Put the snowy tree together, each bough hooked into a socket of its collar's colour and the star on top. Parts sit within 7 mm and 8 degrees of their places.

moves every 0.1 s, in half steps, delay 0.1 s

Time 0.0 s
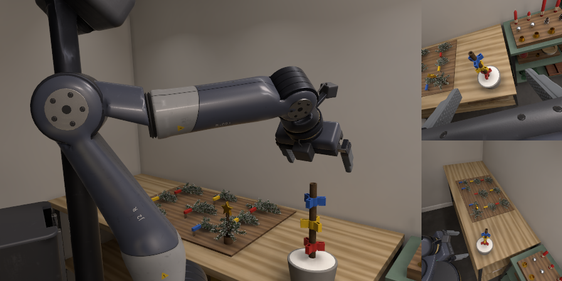C511 R554550432541566563582504442110e448513380

hold
R502500499 B502502505
B507508517
B513517533
B518525549
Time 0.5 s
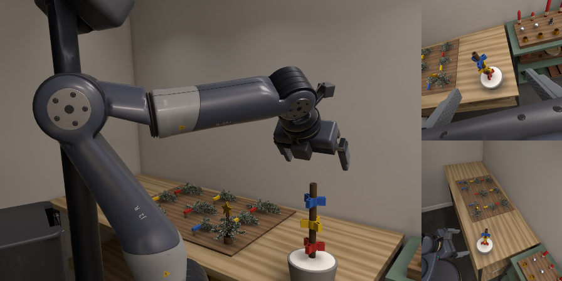C511 R553550437539566564584504445110e448513382

B522530560
B524533565
B524533566
B523531564
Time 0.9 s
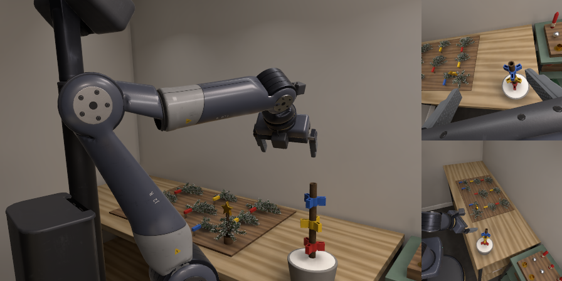C511 R543550469526566570592504461110e450513393

B520527556
B516522544
B511514528
B505506512
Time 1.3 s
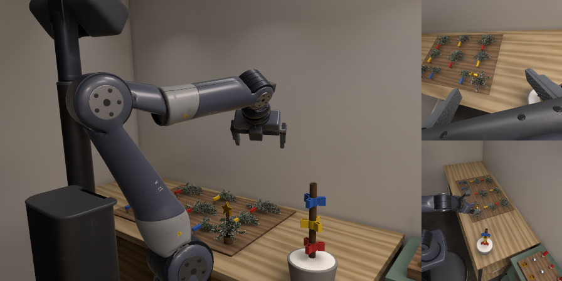C511 R530550493515566573597504476110e450513405

hold
hold
hold
R500500500
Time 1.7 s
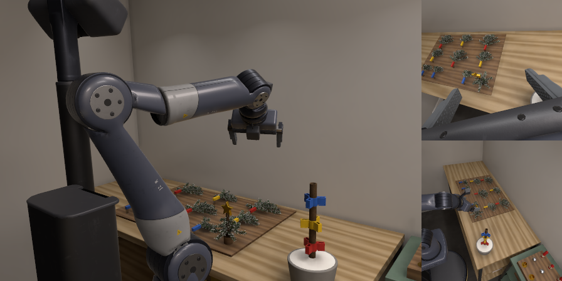C511 R529550494515566573597504477110e449513406

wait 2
R503516520495492491500
R505532543490484482500
R507544555484476474500
R508546559480470467500
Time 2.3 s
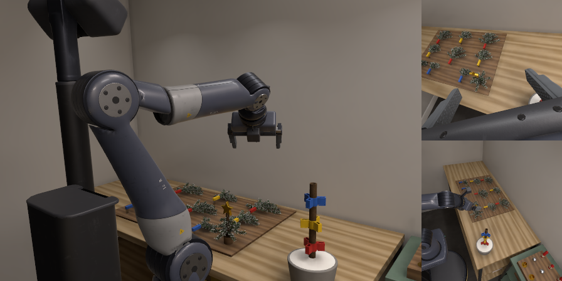C511 R529553499515568572598497482110e454511406

R507546561475466466500
R506546559473464467500
R506548559473462467500
R507548561474460469500
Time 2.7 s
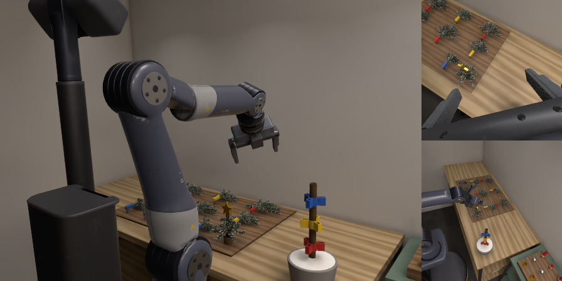C511 R531565513516577561594469513110e470507414

R506548564475458471500
R505546562477458472500
R503546563477458472500
R503544563480456473500
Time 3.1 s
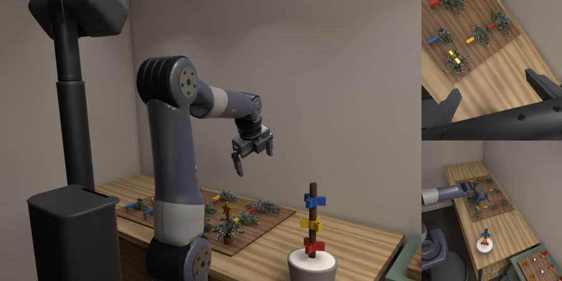C511 R532574526517584552579457544110e479506425

R504544564482454474500
R504544564485454476500
R501544563487452475500
R499542564487452475500
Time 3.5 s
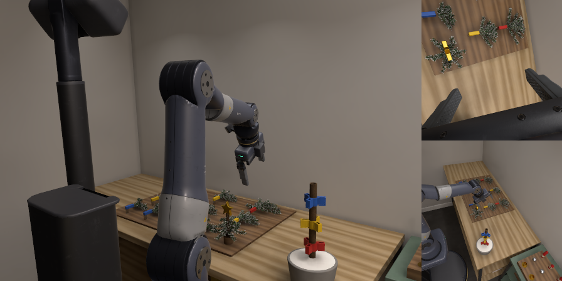C511 R533585542518588545545452575110e488509445

R498544566487450475500
R497544565488452477500
R497544565488452477500
R496544565488452477500
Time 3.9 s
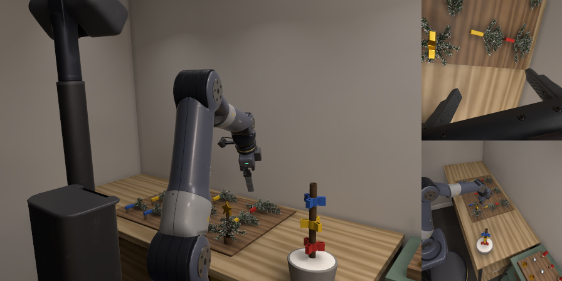C511 R532595557518589542505457590110e492515461

R497546565486452477500
R496546567483452476500
R497546565483452476500
R495548563482452479500
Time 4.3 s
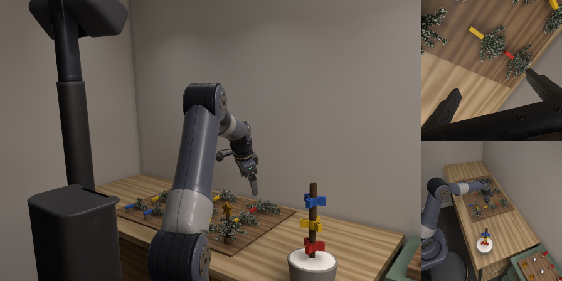C511 R531606572519591538465471589110e495524476

R497546558481454481500
R498542554479456482500
R498540549482460485500
R497536546485468488500
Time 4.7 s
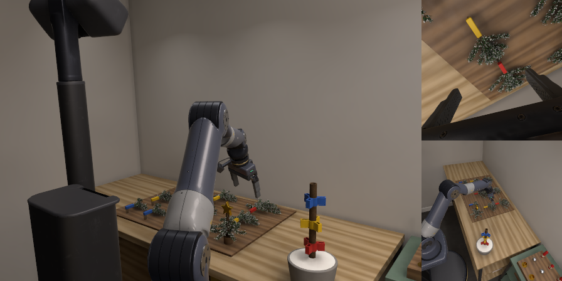C511 R531616585521593530434491574110e497538491

R497528535490478491500
R500520525494486496500
R502508512
R501500502500498500500
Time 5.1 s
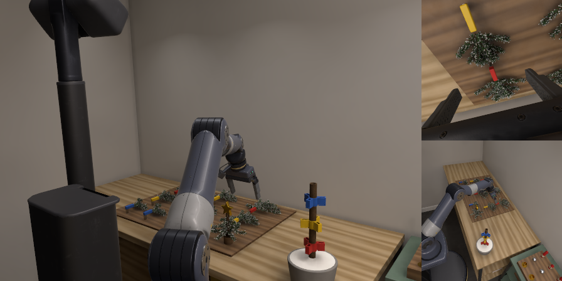C511 R530622592521594526423500564110e497546498

hold
hold
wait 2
R501498496
R500496494
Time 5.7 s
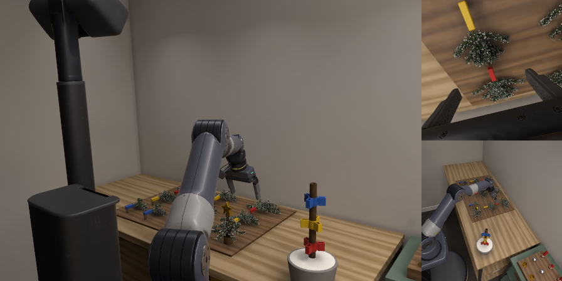C511 R530622593521594526423500563110e497546498

hold
hold
hold
R510510505500500500460
R518520515500500500460
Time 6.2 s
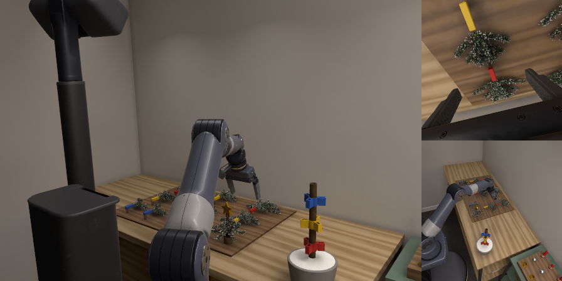C511 R531623593521594526423500563110e497547498

R519524519502500499460
R516520516502500499460
R515516512500502500460
R514516510500502500460
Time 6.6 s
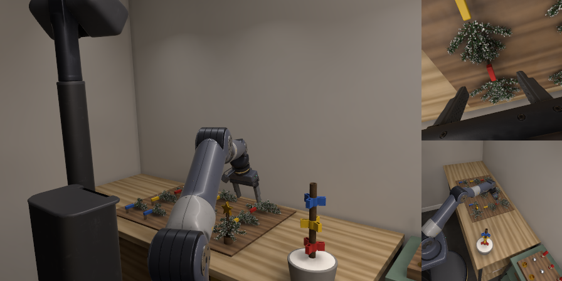C511 R535628597522594526423500564074e500554502

R512514509502500499460
R510512509502500499465
R507512508
R506512506
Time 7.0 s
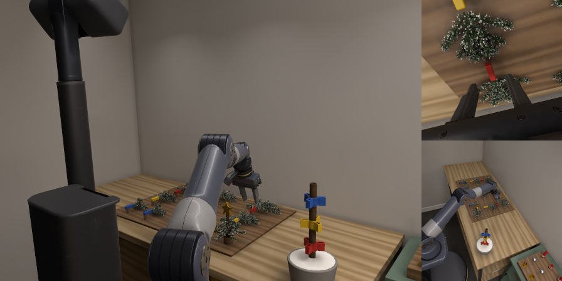C511 R537631599522594527423500564043e501557503

R506512504
R505510502
R505510502
R505510502
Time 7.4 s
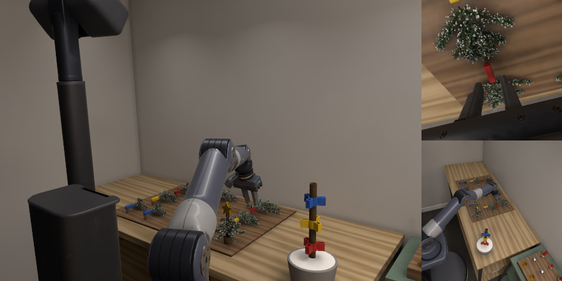C511 R538634601522594527423500564030e502562505

R505512502
R505510502
R504512501
R504512501
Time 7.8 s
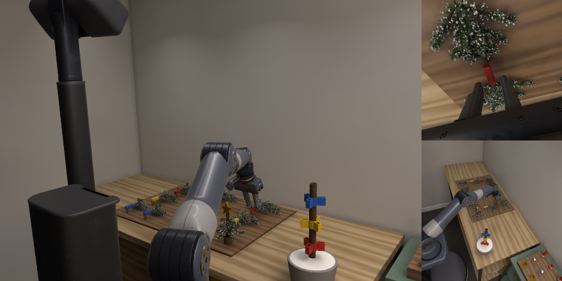C511 R539637602522594527423500564030e502565506

R504512501
R503512501
R503512501
R503512501
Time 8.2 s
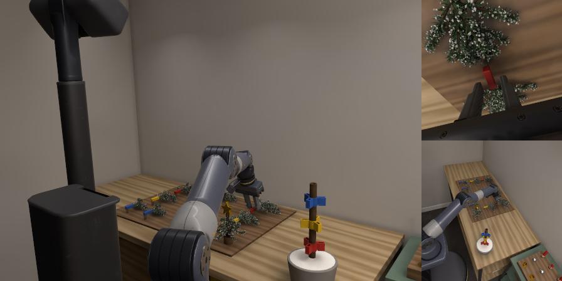C511 R540640602522594527423500564030e503567507

R504510501
R504508499
hold
R499500498
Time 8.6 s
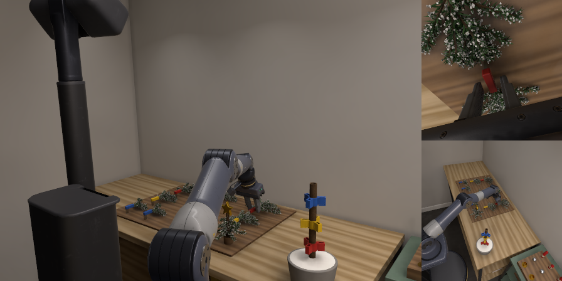C511 R540642603522594527423500564030e503569508

hold
R499498498500500500470
hold
hold
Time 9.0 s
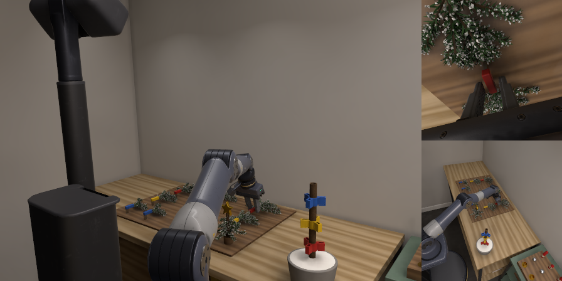C511 R540642603522594527423500564017e503570508

hold
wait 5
R501496497
R501488497
R501474497
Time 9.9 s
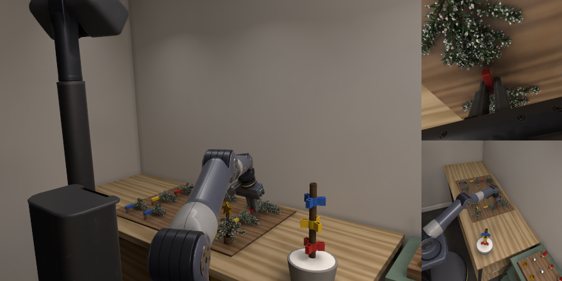C511 R540642603522594527423500564011e503570508

R499454498
R499434498
R499430496
R501438496
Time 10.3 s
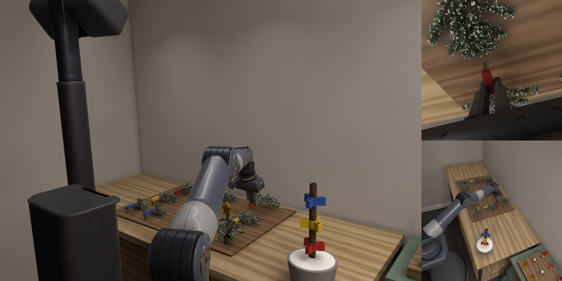C511 R540631603522594527423500564011e503565506

R501462497
R501482497
hold
hold
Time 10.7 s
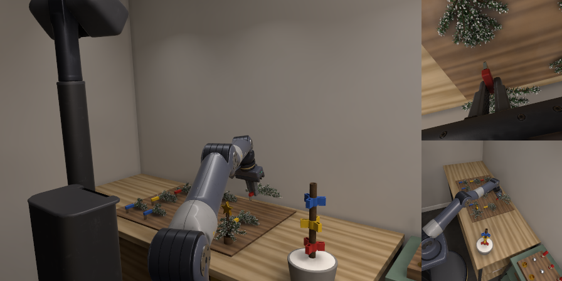C511 R540625603522594527423500564011e503565506

R510498473500508500500
R520496444502520499500
R530490417505534502500
R532488404508546506500
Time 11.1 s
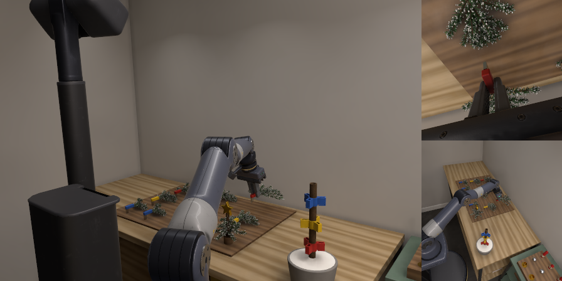C511 R543625597524594526428500569011e503557502

R531488402509554507500
R525492402509556507500
R522506401504554505500
R520518402497552503500
